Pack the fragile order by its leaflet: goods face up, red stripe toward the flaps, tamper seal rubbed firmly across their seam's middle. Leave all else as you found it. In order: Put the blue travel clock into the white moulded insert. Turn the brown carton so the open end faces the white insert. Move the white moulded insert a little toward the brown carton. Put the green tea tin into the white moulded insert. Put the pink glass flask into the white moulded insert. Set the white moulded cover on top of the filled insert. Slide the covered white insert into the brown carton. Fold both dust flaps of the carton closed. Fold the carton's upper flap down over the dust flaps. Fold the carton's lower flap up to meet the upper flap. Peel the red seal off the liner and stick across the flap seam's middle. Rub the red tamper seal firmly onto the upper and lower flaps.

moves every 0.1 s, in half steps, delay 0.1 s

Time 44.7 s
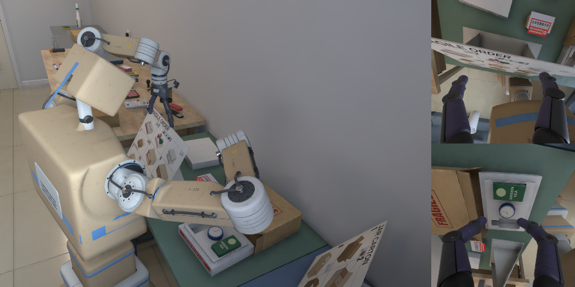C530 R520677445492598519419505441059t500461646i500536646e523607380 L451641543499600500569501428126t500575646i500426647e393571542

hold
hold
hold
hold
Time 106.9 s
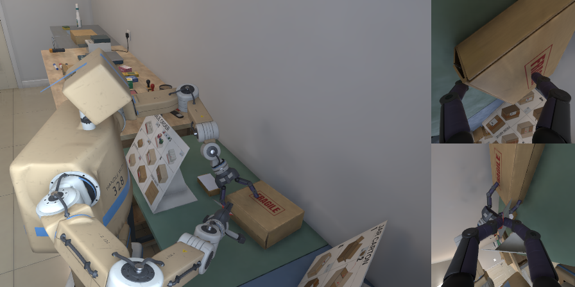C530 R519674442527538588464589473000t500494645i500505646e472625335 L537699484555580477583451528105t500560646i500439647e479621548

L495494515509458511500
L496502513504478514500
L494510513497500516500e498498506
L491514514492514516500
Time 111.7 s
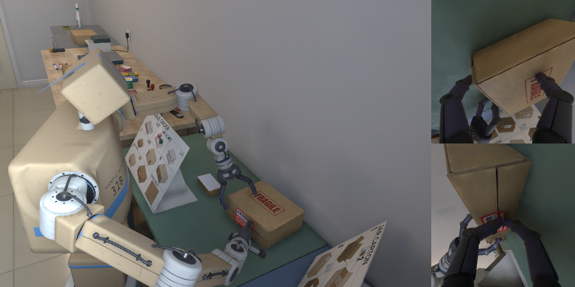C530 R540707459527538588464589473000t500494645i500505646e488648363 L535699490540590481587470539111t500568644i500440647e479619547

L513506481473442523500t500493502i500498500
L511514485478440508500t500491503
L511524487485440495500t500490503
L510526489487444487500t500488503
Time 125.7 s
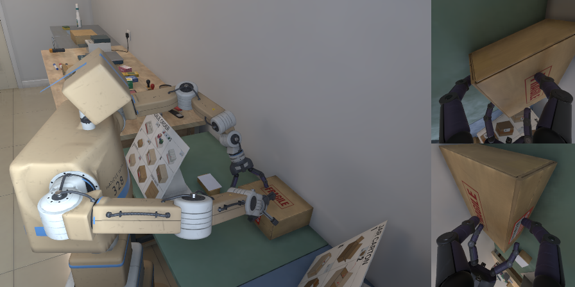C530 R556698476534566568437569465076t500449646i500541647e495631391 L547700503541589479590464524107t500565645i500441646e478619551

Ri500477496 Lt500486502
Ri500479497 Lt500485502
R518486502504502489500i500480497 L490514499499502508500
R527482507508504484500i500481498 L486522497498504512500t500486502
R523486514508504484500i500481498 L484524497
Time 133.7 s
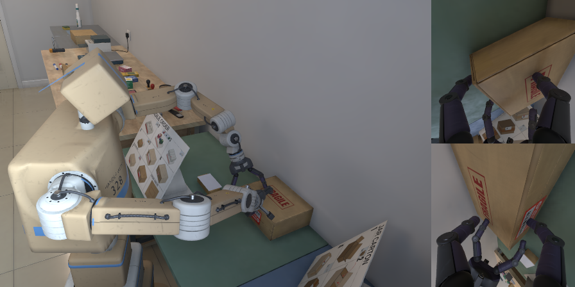C530 R555695481537561570439573468085t500449646i500551647e494633392 L547699503541588477591464523105t500562646i500441646e478620551

R530494472 Lt500473501
R529492472
R524488479
R522484484
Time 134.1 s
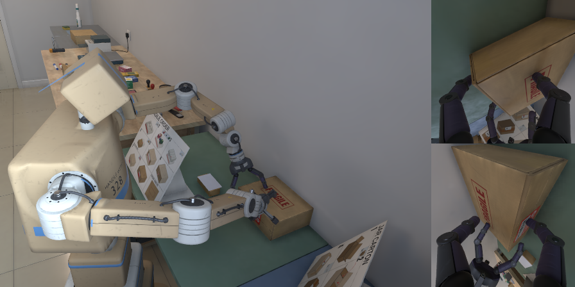C530 R557695477537561570439573468085t500449646i500550647e495633389 L547699502541588477590464523105t500562646i500441646e478620551

R521478488
R513476498 Lt500474501
R507478511
R501482522
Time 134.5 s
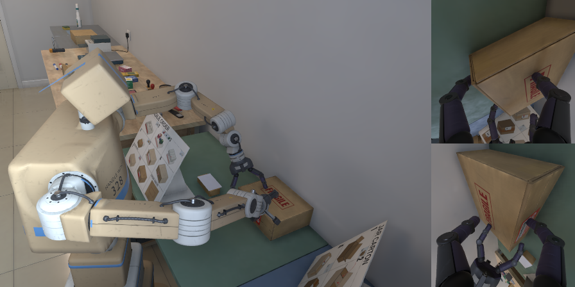C530 R558694475538561569440573468085t500449646i500551647e495632388 L547699502541588477590464523104t500561646i500441646e478620551

R496484530 Lt500475501
R492488535
R492490537
R492492537
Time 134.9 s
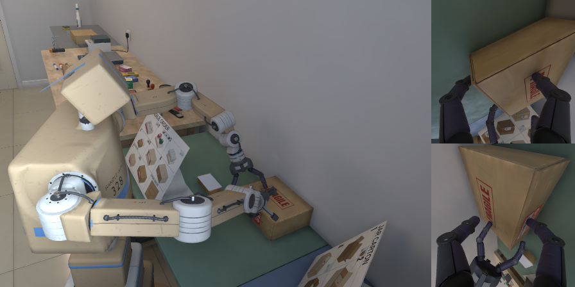C530 R557692477539562568441573467085t500449646i500550646e495631389 L547699502541588478590464523104t500561646i500441646e477620551

R494492538
R494492538
R491492539i500472498
R491492539
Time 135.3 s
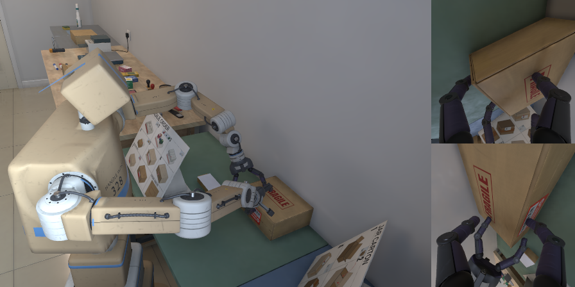C530 R554692482538562568441573467084t500449646i500549646e494631392 L547699502541588478590464523104t500561646i500441646e477620551

R492494537
R491494539i500473499 Lt500475501
R492494537
R492492535
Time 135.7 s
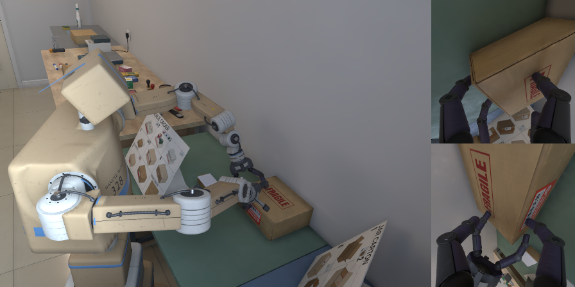C530 R551692488538562568441573467083t500449646i500549646e494631396 L547699502541588477590464523104t500561646i500441646e477620551

R497490527 Lt500475502
R503484516i500475499
R508480509i500475500
R509478505
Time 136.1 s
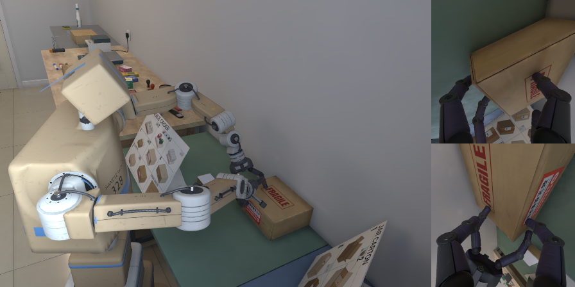C530 R549692491539562568441573467084t500449646i500549646e494631398 L547699503541588477590464523105t500562646i500441646e477620551

R512480496
R517484487i500473499
R524488479
R528492474i500474498
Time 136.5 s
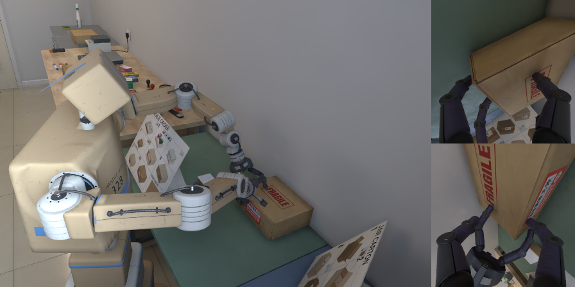C530 R549690490538561569441574468085t500449646i500550647e494630396 L547700503541588477590464523105t500562646i500441646e477620551

R529494472
R532494467
R529494470
R529494472 Lt500473501
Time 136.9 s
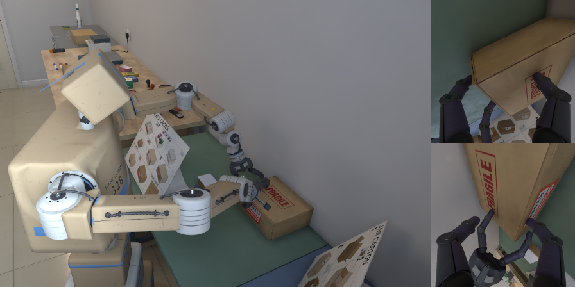C530 R552689486538561570440573468084t500449646i500549647e494630393 L547700503541588477591464523105t500563646i500441646e478620551

R531494470i500476497
R534494461
R530494466
R529494472
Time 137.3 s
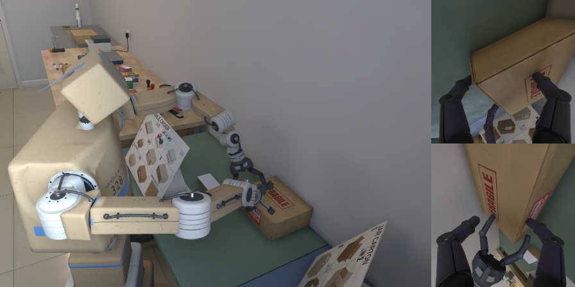C530 R555689481538561570440573469084t500449646i500550647e495630390 L547699502541588477591464522105t500562646i500441646e478620551

R528494474i500477498
R528494474
R524494479
hold
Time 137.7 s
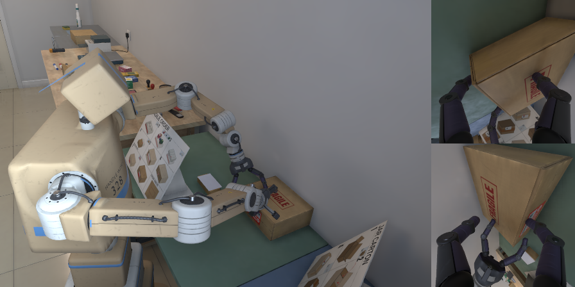C530 R557689476537561570440573468084t500449646i500549646e495630387 L547699502541588477591464522105t500562646i500441646e478620551

Ri500478499
hold
Lt500473502
R520496484
R523496480i500478499
R524500479 Lt500474502
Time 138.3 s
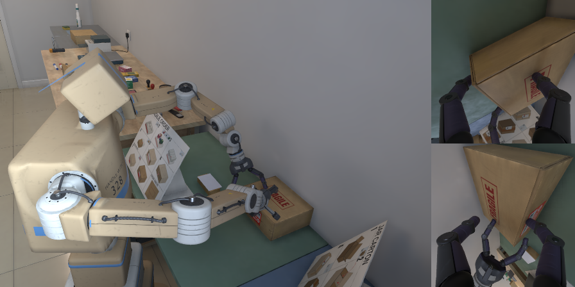C530 R557689476537560570439573469084t500449646i500550647e495630387 L547699502541588477591464522104t500561646i500441646e478620551

R523504480
R522508484
R522512486i500479499
R520516490
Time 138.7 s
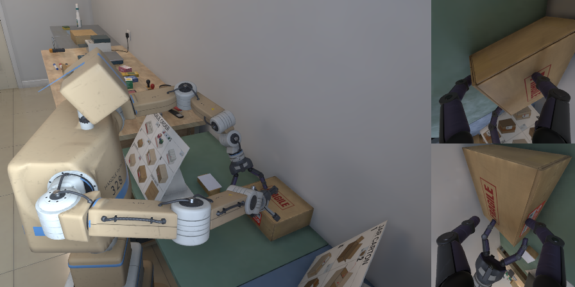C530 R557690475537560571439573470083t500449646i500548646e495631386 L547699502541588477591464522104t500561646i500441646e478620550

R520520492i500482500 Lt500475501
R520522492i500484501
R522524492i500487502
R522526492i500490502
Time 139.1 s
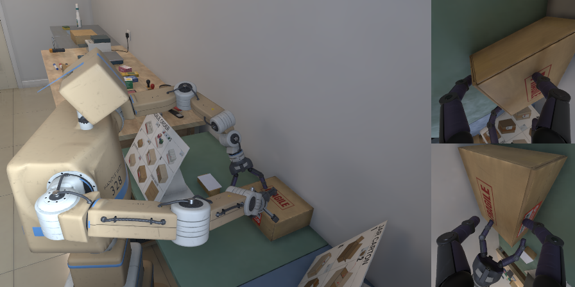C530 R556691475537561570439573469077t500449646i500543645e495632387 L546699502541588477591464522105t500562646i500441646e478620550

R522526492i500492502
R520524490i500492502
R510516501i500490502
R508516503i500490501
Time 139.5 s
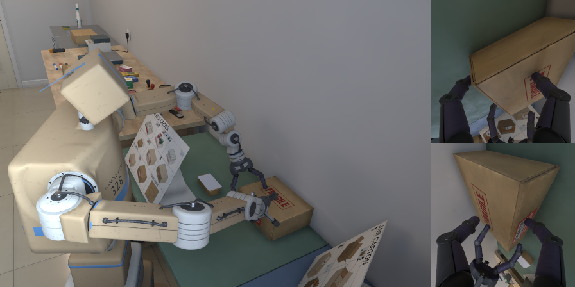C530 R558696474538561569440573468082t500449646i500547647e495634387 L547699502541588477591464522104t500561646i500441646e478620551

R507514504i500490501
R507516504i500490501 Lt500476501
R507516504
R507516504i500491501 Lt500477501
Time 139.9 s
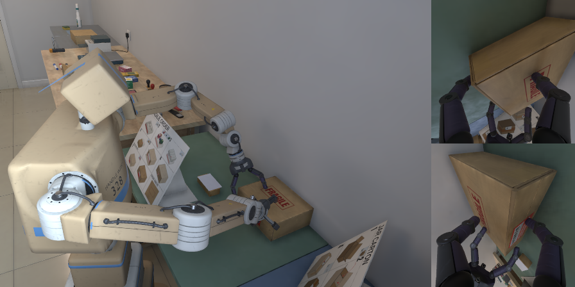C530 R558699474538561569440574468083t500449646i500549647e494636387 L547699502541588477590464522103t500561646i500441646e478620551

R507514504
R507510504
R507506504
Ri500491500
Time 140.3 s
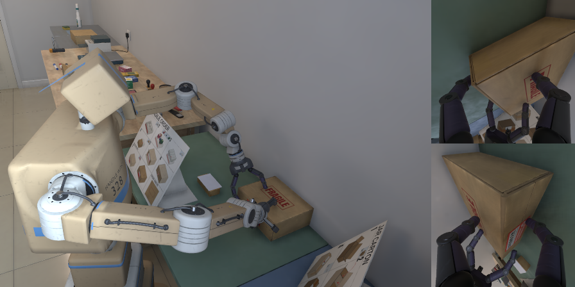C530 R558702474539561569441574468084t500449646i500549647e494638388 L547699502541588477591464522104t500561646i500441646e478620551

hold
L486524504500500513500t500479502i500497500
R491494495i500492501 L487514502503498505500t500487504i500489500
R472488484t500497500i500495501 L486500497504496495500t500490505
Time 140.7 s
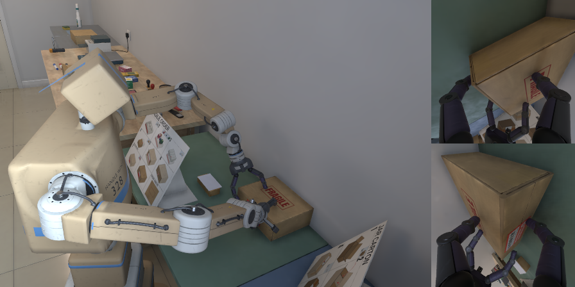C530 R558702474539561569441574468084t500449646i500550646e494638388 L547699502541588477590464522104t500561646i500440646e478620551

R457468471t500488500i500508502 L476480490505496491500t500493505
R448444461t500488500i500515500 L465460480503498492500t500498503
R448422453501496498500i500516499 L456440475500504500500t500504500
R450412447i500510498 L451430475499510508500t500513496
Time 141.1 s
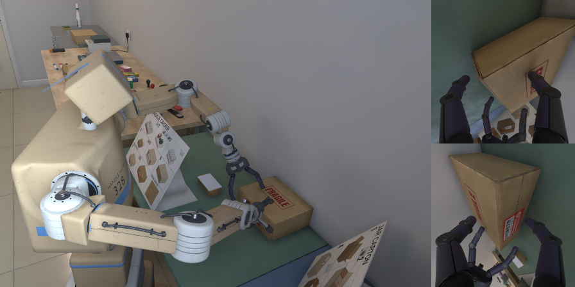C530 R552697469540560569442575469096t500440646i500553648e494633376 L544696500548586481587457523109t500556651i500430646e476617553

R452410448 L449418481499520516500t500512495
R452410448500498500500 L448406485497528522500t500510496
R466436463 L463428492495524520500
R484472484 L482466496
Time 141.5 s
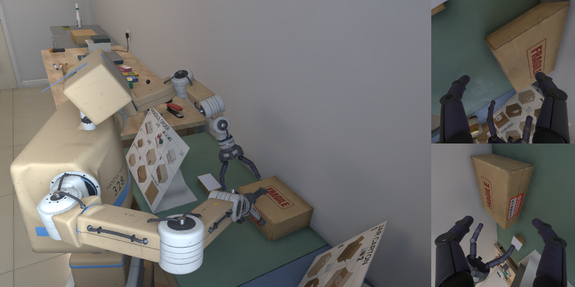C530 R542679458540559570443576468109t500437646i500562647e489622361 L534680496537589475593465512123t500569647i500430646e473607555

R496494499
hold
R497496501500498500500
R496498499
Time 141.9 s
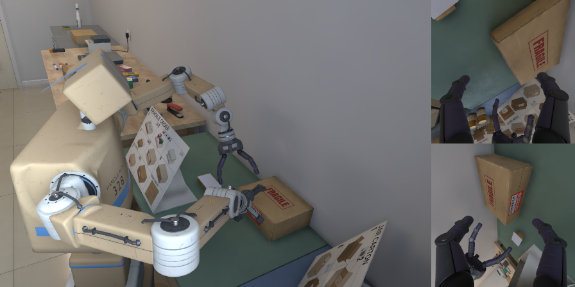C530 R541676457539559570443576468109t500437646i500562646e488620359 L532676496532590472595469508125t500571646i500430646e472605555

hold
L497498501
hold
hold
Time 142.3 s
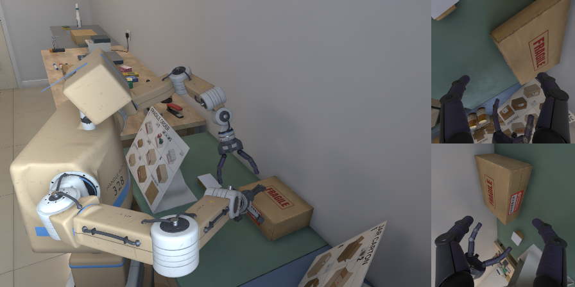C530 R540676456539559570443576468109t500437646i500562646e488620359 L532676496532590472595469508125t500571646i500430646e472605555

hold
L496498501
hold
hold
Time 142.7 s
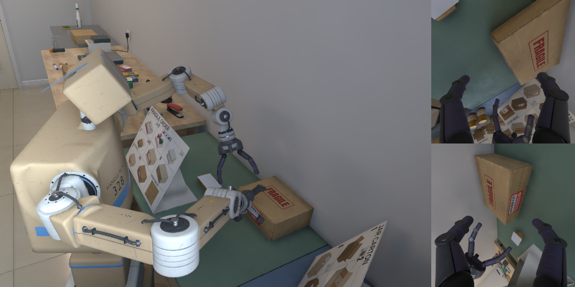C530 R541676456539559570443576468109t500437646i500562646e488620359 L532676496532590472595469508125t500571646i500430646e472605555

hold
hold
hold
hold
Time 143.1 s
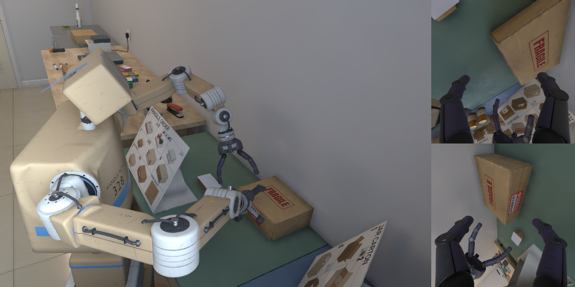C530 R541676456539559570443576468109t500437646i500562646e488620359 L531676496532590472595469508125t500571646i500430646e472605555

done
